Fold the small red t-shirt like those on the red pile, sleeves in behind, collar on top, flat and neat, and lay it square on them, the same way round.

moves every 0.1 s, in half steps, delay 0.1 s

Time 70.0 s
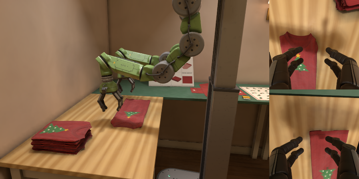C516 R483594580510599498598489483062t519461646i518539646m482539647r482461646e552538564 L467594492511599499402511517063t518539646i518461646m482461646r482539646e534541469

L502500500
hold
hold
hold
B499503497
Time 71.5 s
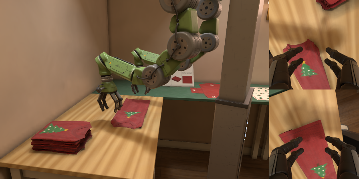C516 R512594566509599495586490451062t519461646i518539646m482539647r482461646e570538530 L467594488510599495414511549063t518539646i518461646m482461646r482539646e522541446

B489532462
L504498502500500502500 B493520476
hold
hold
Ri500499500 B500500500
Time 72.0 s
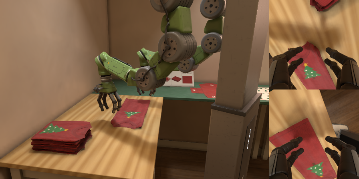C516 R519594560509599495581490442062t519461646i518539646m482539647r482461646e574538516 L466594487509599494419510558063t518539646i518461646m482461646r482539646e516541438

R502500500500502500500t500502500i500497500m500497500r500503500 L504498504500502500500t500499500i500502500m500502500r500498500
R499496490502504500500t500509499i500487498m500487498r500513498 L502498498t500493499i500510499m500510499r500490499
R499494484502506500500t500501500i500498500m500498500r500502500 L502496500502506500500t500498500i500502500m500502500r500498500
R499494484500510500500t500509499i500488498m500488498r500512498 L505496508502510500500t500494499i500508499m500508499r500492499
R497496486500514500500t500498501i500504501m500504501r500496501 L509496519502514500500t500501501i500498501m500498501r500502501
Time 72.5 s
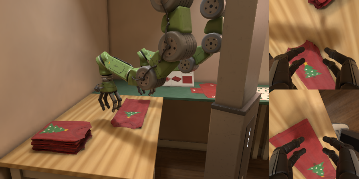C516 R519594559508600494579490439051t519465646i518532646m482533646r482467646e574539515 L467594489508599494421510561054t518536646i518466646m482466646r482534646e516541439

R497496486502518502500 L510496527502518502500
R497496482502520502500 L510494533502522502500
R496494476502524500500 L514492535502524502500i500498500m500498500r500502500
R494492472502528500500 L515492537502526500500
R492492469502530502500i500501500 L515492539502528500500
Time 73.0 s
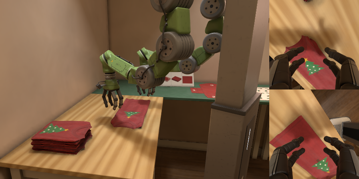C516 R517593554507600495566492425055t519465647i518535647m482535647r482465647e575540513 L469593497506600494434508575056t518536647i518464647m482464647r482535647e515540442

R492492469502530502500 L515492541504530500500
R494492470502530502500 L515492543504530502500
R494492470502530500500 L515490543504530502500
R494492470502530500500 L517490541504530500500
R494492470502530502500 L515492541504530500500
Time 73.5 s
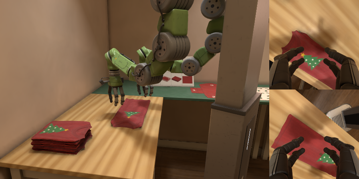C516 R515591546504600496542494410055t519464647i518536647m482536647r482464647e577541509 L473590509504600495458506590056t518536647i518464647m482464647r482536647e514539448

R494492470502530502500 L515492541504530502500
R492492469502530502500 L515492541504530502500
R492492469502530500500 L515492541502530500500
R492492469502530500500 L515490543502532500500
R492492469502530502500 L515492541504530500500
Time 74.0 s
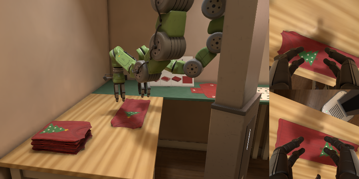C516 R513589538502600497515497401055t519464647i518536647m482536647r482464647e579543506 L477589521502600496485504599057t518536647i518464647m482464647r482536647e513538455

R494494472502528502500 L515492539504528502500
R496494474502526500500 L514492535504526502500
R496494476502522500500 L512492531504522500500
R495494480500518502500 L510494525502518500500
R497496484500514502500 L509496519502514500500
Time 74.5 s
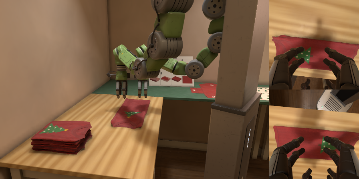C516 R511587531500600499491499400055t519464647i518536647m482536647r482464647e580544504 L480587531500600499509501600057t518536647i518464647m482464647r482536647e513535462

R499496488500512500500 L507498515502512500500
R499496490500508500500 L505496510502508500500
R498498494502504500500 L504496504
L502498500500502500500
R502498498500500500500
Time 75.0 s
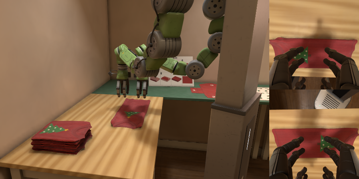C516 R510587529500600500483500401055t519464647i518536647m482536647r482464647e580544504 L481587534500600499517501599057t518536647i518464647m482464647r482536647e513534465

R502498498
hold
hold
R500508498e498510502 L500508498e500512502
R500524498e498526502 L500524498e500528502
R502540498e498540500 L500540498e500542502
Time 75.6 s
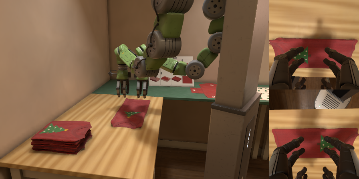C516 R510587529500600500483500401055t519464647i518536647m482536647r482464647e580545504 L481587534500600499517501599057t518536647i518464647m482464647r482536647e513535465

R500550500e500548500 L500548500e500546500
R500554500e500550500 L502554500e500548500
R500552498e500548500 L502552498e500548500
R502544498e500546500 L502544498e500546500
R502532498e498542502 L500530498e500542502
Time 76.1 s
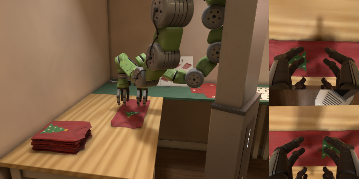C516 R510601529500600500483499401055t519464647i518536647m482536647r482464647e581557503 L481601534500600499517501599057t518536647i518464647m482464647r482536647e513547465

Re496524502 L500514498
hold
hold
hold
hold
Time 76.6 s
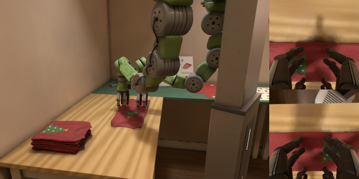C516 R510605529500600500483500401055t519464647i518536647m482536647r482464647e580563504 L481605534500600499517501599057t518536647i518464647m482464647r482536647e512553465

R500506498 L502504498
R500510498 L502508498
R502512498 L500512496
R500514496 L500514496
R500516496 L500516496
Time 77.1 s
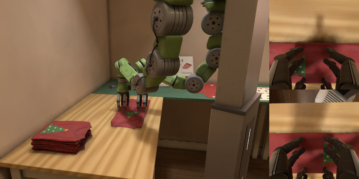C516 R510607529500600499483499401055t519464647i518536647m482536647r482464647e581563503 L481607534500600499517501599057t518536647i518464647m482464647r482536647e513553465

R500514496 L502516496502500500500
R502512496 L502512496
R502512498 L500510496
R502510498 L500508498
R500508498 L500508498
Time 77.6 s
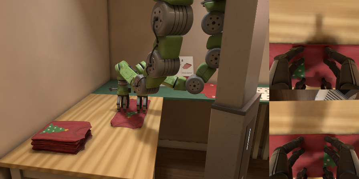C516 R510611528500600500483500401055t519464647i518536646m482536647r482464647e582565503 L481611534500600500517500599056t518536647i518464647m482464647r482536647e513555464

R500506498 L500506496
R502506498t499499500 L500504496
L502504498
R502506498 L502506498
R502506498500500498500m500501500 Lt501500499
L500504498
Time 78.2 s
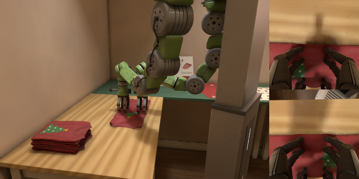C516 R510612528499600500483500401055t518464647i518535646m482535646r482464646e582565503 L481612533500600500517500599056t518536647i518464647m482464647r482536647e513555463

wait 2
Rt501500499i500502500
hold
Ri500502501m500502501 Lt500500501
Rt500502500i500498500m500498500r500503500 Lt500498501i500503500m500503500r500497500
Rt500504500i500495500m500495500r500505500 Lt500496500i500505500m500505500r500495500
R502506498t500504501i500495500 Lt500495500
Rt500504500m500495500r500505500 Lt500495500i500505500m500505500r500495500
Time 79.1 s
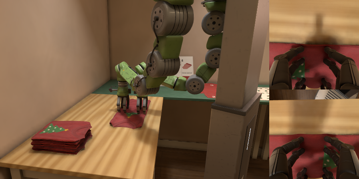C516 R510612528500600500483500401053t519466646i518535646m482535646r482465646e581565503 L481612533500600500517500599054t519534647i518465646m482465646r482535647e513555464

Rt500504500i500496500m500495500r500505500 Lt500495500i500505500m500505500r500495500
Rt500505500i500496500 L502506498t500495500i500505500m500505500r500495500
Ri500495500m500495500r500505500 Lt500495500i500505500m500505500r500495500
Rt500504500 Lt500495500i500505500m500505500r500495500
Rt500504500i500496500m500496500r500504500 Lt500495500i500505500m500505500r500495500
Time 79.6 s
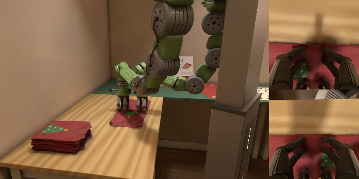C516 R510612528500600500483500401043t519471646i518530646m482529646r482470646e581565503 L481612533500600500517500599041t519527647i518470646m482471647r482529647e513555463

Rt500504500i500496500m500496500r500504500 Lt500495500i500505500m500505500r500495500
Rt500504500i500496500m500496500r500504500 Lt500495500i500505500m500505500r500495500
Rt500504500i500496500m500496500r500504500 Lt500495500i500505500m500505500r500495500
Rt500504500i500496500m500496500r500504500 Lt500495500i500505500m500505500r500495500
Rt500504500i500496500m500496500r500504500 Lt500495500m500505500r500495500
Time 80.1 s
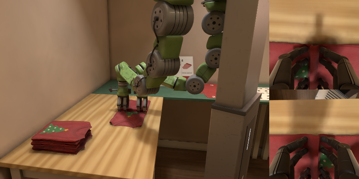C516 R510612528500600500483500401033t519476646i518526646m482525646r482475646e581565503 L481612533500600500517500599029t519521647i518476646m482477646r482522646e513555463

Rt500504500i500496500m500496500 Lt500495500i500504500m500505500r500495500
Rt500504500i500496500m500496500r500504500 Lt500495500i500504500r500495500
Rt500504500 Lt500495500i500504500m500505500r500496500
Rt500504501i500496501m500496501r500504501 Lt500495500i500504500r500496500
Rt500504501 Lt500495500i500504500m500505500r500496500
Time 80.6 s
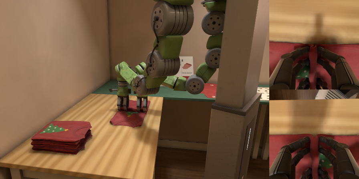C516 R510612528500600500483500401024t519481646i518521646m482520646r482479646e581565503 L481612534500600500517500599017t519514647i518481646m482482646r482516646e513555463

Rt500505500i500496501m500496501r500504501 Lt500494499i500504500m500505500r500496500
Rt500506499i500495500m500495500r500505500 Lt500494499i500504500r500496500
Rt500507500i500494500m500494500r500505500 Lt500494500i500504500m500505500r500495500
Rt500506500i500494500m500494500r500505500 Li500505500m500505500r500495500
Rt500505500i500494500m500494500r500505500 Lm500506500r500495500
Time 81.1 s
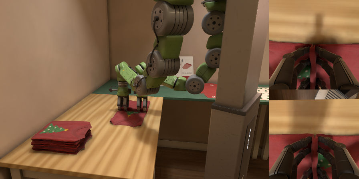C516 R510612528500600500483500401013t519488647i518517647m482516647r482484647e581565503 L481612533500600500517500599009t519508647i518484647m482486647r482512647e513555463

Rt500507500i500494500m500494500r500505500 Lt500499499i500506500m500506500r500494500
Rt500507499i500493499m500494499r500506499 Li500501499m500502499r500493499
Rt500502499i500497499m500493499r500506500 Li500501499r500495499
Rm500493499r500507499 Lt499486494i500516493m500517492r500483492
Rm500498499 Lt499477488i500530484m500531483r500471482
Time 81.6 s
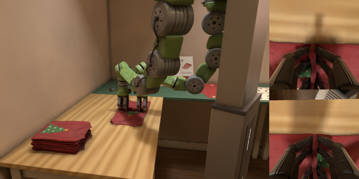C516 R510612528500600500483500401007t519491648i518514648m482511648r482488648e581565503 L481612534500600500517500599007t519507647i518485647m482487647r482509648e513555464

Rt500509497i500489496m500490496r500510496 Lt500471482i500539476m500540474r500462473
Rt500519491i500475488m500476487r500524487 Lt500473483i500538477m500539475
Rt500527484i500463478m500464477r500535477 Lm500539476r500464475
Rt500528482i500461475m500462474r500537474
Rm500463475r500537475
Rt500527483i500462476
Rm500463476
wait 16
R502506498 L500504496
R502504498 L500502496
R502500498 L500498498
R502496498 L500494498
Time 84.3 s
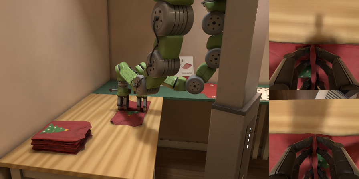C516 R510612528500600500483500401002t519494647i518512647m482509646r482490646e581565503 L481612533500600500517500599003t519505646i518486646m482488646r482507646e513555463

R502492496 L500490496
R502486494 L500486494
R500482494 L500482494
R500478496 L500478496
R500478494 L500476494
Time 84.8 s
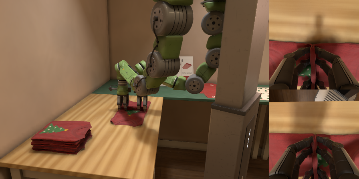C516 R510609528500600500483500401002t519494647i518512647m482509646r482491646e581564503 L481609533500600500517500599003t519505646i518486646m482489646r482507646e513555463

R498476494 L501476492
R499474492 L501474492
R501470492 L501472492
R501470490502500500500 L499468490502500500500
R499468490 L499466488
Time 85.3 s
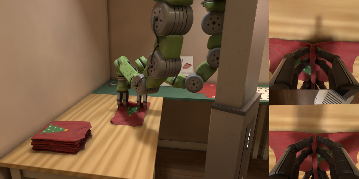C516 R510603526500600500483500401002t519494647i518512647m482509646r482491646e580562503 L481603531500600500517500599003t519505646i518486646m482489646r482507646e513554462

R499466490504498498500e496476498 L499466488504498500500e498498498
R499466490506498498500 L499466486504496498500
R501464488506496498500 L499464486506494498500
R501464490508494499500 L499464484506494498500
R499462490508492499500 L499462482508494499500
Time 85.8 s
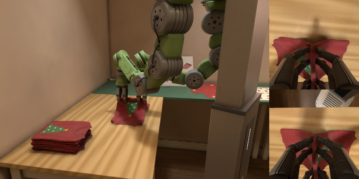C516 R510593524501600505486505401002t519494647i518512647m482509646r482491646e579555502 L480593528500600505514495599003t519505646i518486646m482489646r482507646e513553459

R499462490508492499500 L499462480510492499500
R499460490510492499500 L497462480510490499500
R499460488512490499500 L497460480510490499500
R499460490512488499500 L498460478510490499500
R501460490512488499500 L500460478512488499500
